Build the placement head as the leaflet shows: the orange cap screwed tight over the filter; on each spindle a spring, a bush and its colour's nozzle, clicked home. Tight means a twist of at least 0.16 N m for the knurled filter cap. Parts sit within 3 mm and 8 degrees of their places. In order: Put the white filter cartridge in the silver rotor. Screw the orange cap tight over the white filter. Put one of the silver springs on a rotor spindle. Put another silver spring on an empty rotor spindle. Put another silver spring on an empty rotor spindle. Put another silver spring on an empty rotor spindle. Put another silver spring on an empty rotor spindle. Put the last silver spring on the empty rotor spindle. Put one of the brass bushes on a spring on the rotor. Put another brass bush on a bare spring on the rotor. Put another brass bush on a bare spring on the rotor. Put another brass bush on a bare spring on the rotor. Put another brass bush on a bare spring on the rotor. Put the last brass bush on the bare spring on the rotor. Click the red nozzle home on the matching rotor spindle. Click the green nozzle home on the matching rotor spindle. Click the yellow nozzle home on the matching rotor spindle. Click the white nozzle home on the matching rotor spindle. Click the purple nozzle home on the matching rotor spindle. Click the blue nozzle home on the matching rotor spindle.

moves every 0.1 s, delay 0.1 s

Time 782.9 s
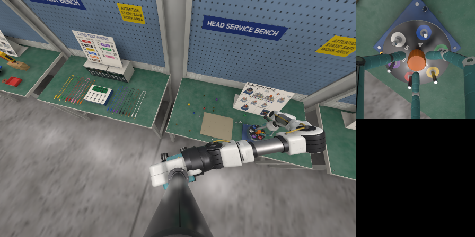C569 R681764318499600499598502520042t500472699i524514699m477514700e632626271

R499498500501442501500
R499498499500463500500
hold
hold
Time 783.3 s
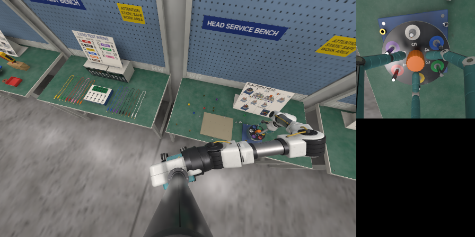C569 R681763318498600499577502564042t500472699i524514699m477514700e633628269

R498499499500499500500
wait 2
R499499499
R500500499t500502500i498498500m502498500
Rt500504500i496497500m504497500
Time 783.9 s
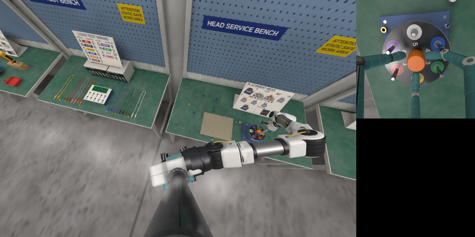C569 R681764318499600499575502566042t500472699i524514699m477514700e633628269

Rt500504500i496497500m504497500
Rt500504500i496498500m504498500
Rt500504500i496498500m504498500
Rt500504500i499500500m501500500
Rt500502499i495497498m505497498
Rt500508497i487492495m513493495
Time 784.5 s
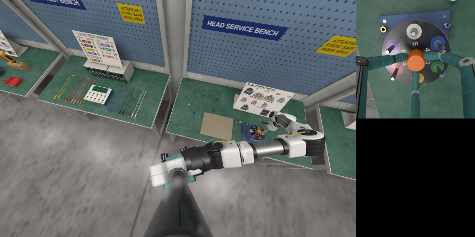C569 R682764318498600499575502566031t500478699i519511699m481511699e633628269

Rt500514495i479488492m521488492
Rt500516495i478488492m522488492
R499498499500503500500
R499498499500521499500
R499498499500542499500
R499498500499558499500m520488492e498502516
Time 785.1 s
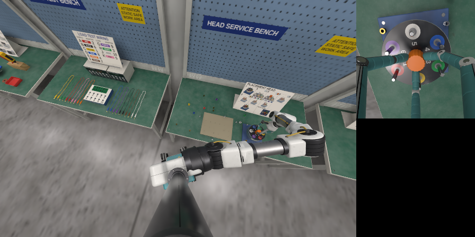C569 R682764318499600499582502557029t500479698i519510699m482511699e633628269

R499498500499565499500
R499498500499568499500
R499498500499568499500
R499498499499569499500
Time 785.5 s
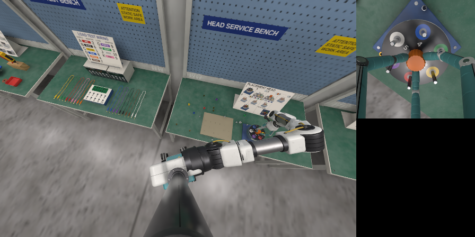C569 R682764317499600499599501490029t500479698i519510699m482511699e632626273

R499498499499569499500
R499497500499569498500i477491492m519486492
R499498500499565498500i476494493m517484493
R500498500499548499500i474496492m514482493
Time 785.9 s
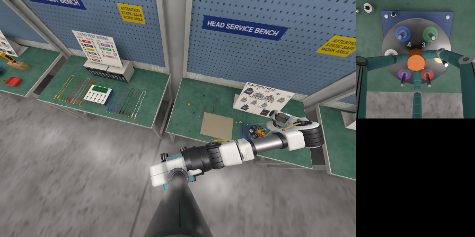C569 R682764317499600498565500424030t500479698i522507699m485513699e631625277

hold
R500498499i472500492m512476492
Ri473504493m512474492
Ri473505493m512473492
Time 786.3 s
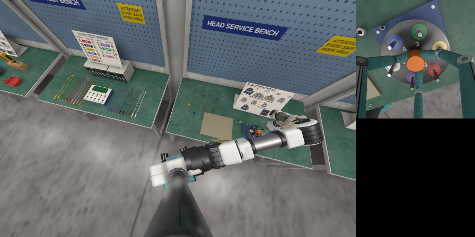C569 R682764318498600498538499408029t500479698i520504699m486516699e630624279

Ri473506493m511472492
Rt500508498i488499497m508489497
Rt500499500i500499500m501500500
Ri501501500m499500500
Rt500498500i501502500m498500500
Ri501502500m497500500
Rt500498500i501502500m497501500
Rt500495500i503506500m494500500
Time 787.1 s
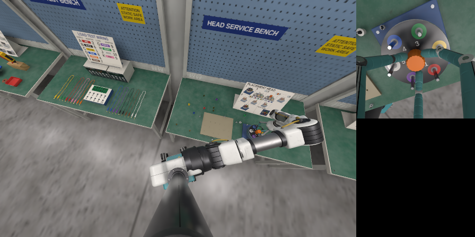C569 R682764317498600498538499407035t500476699i523504699m483518700e630624279

Ri502507501m494498500
Rt500498501i501507501m495497500
Rt500500501i500504500
Rm499498500
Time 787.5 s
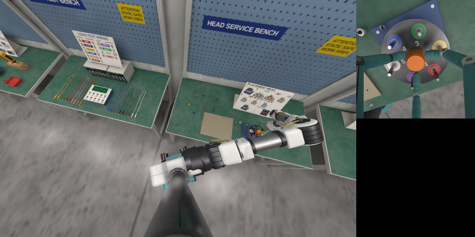C569 R682764317498600498538499407043t500472700i525513699m476515700e630624280

Ri500501500
Rt500499500
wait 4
R499500499
hold
hold
hold
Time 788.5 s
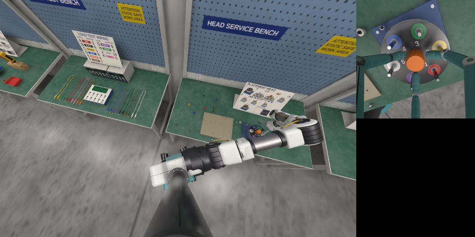C569 R682764317498600498538499407044t500471700i525514700m476514700e630624280

hold
R499489500
R498480501t500503500i497499500m503498500
R496470510500501499500t500509500i492496500m508495500
R492468520t500512500i489494500m510494500
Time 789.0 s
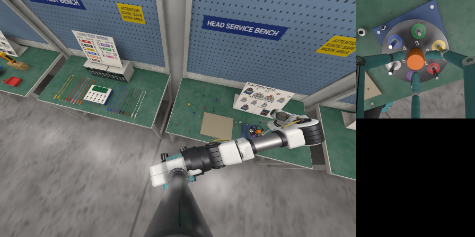C569 R682761318498600498538499407041t500473700i523513700m477513700e630623279

R486478536500502499500t500504499i495497499m505497499
R482494547501503499500t500509497i488493496m512493496
R481514551501503500500t500501500i498499500m501499500
R482529547501503499500t500507499i492496498m507496498
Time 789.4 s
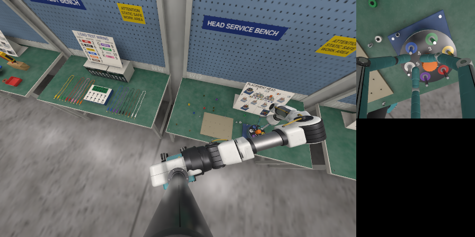C569 R678755329500600498535499406014t500485698i511506697m490506697e628619281

R486543536501503499500t500498502i503502502m496502502
R489550525501503499500t500502500i497498500m503498500
R493551513t500498501i504502502m496502502
R496547506501502499500
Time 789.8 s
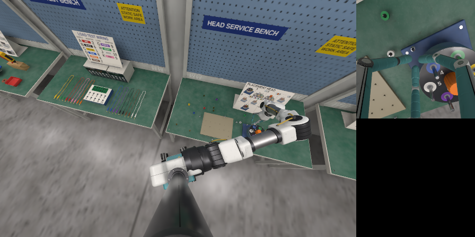C569 R674769341500600499532499405012t500486699i510506699m490506699e630632286

R498538501
R498529500
R498517499
hold
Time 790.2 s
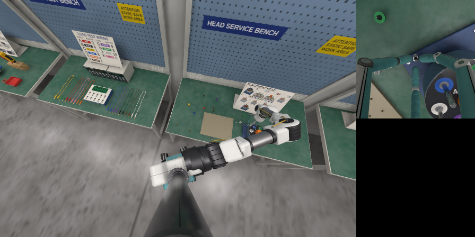C569 R673782342500600499531499405017t500485699i513507700m487507700e632644287

R499501498
hold
hold
hold
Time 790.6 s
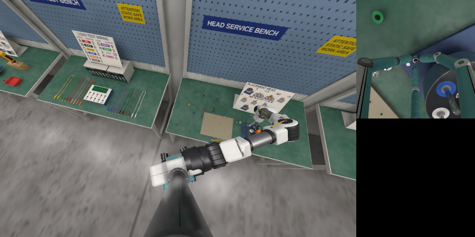C569 R673783342501600499531499405017t500485699i513507700m487507700e632646288

R498503498501500500500
R497508496501500501500
R497513496
R498513497
R498509498
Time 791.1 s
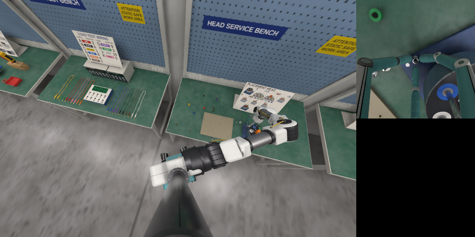C569 R673786342500600500531500405017t500485699i513507700m487507700e632648288

R499504499
hold
hold
hold
